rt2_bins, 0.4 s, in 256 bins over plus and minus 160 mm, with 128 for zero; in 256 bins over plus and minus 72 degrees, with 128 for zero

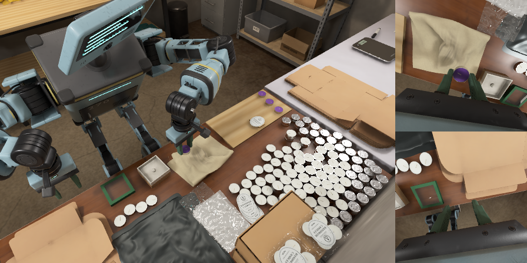R 464 -275 121, 0 -1 -100, 1 -100 1, 50. L 529 109 90, -1 0 -100, 16 -99 -1, 36. Base. Camera 988 -159 789, -53 38 -76, 60 80 -2

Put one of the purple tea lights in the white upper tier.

0 128 128 128 128 128 128 139 123 61 121 128 128 128 182 128 128 128
